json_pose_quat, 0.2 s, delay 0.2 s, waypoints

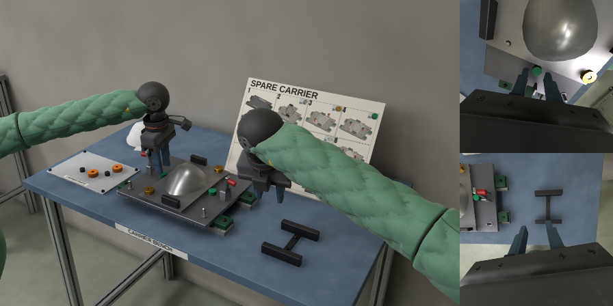R 732 -63 175, 38 10 -92, 25 -97 0, 37. L 812 337 80, 4 -2 -100, -97 -22 -3, 32. Base. Camera 12 -466 726, 72 51 -48, 57 -82 -1
{"right": {"position": [0.732, -0.063, 0.175], "rotation": [0.026, -0.972, -0.121, -0.201], "gripper": 0.037}, "left": {"position": [0.812, 0.337, 0.080], "rotation": [0.004, -0.781, 0.624, -0.021], "gripper": 0.032}, "base": [0.000, 0.000, 0.000]}

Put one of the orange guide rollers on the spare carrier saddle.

{"left": {"position": [0.813, 0.345, 0.114], "rotation": [0.014, -0.865, 0.499, -0.058]}}
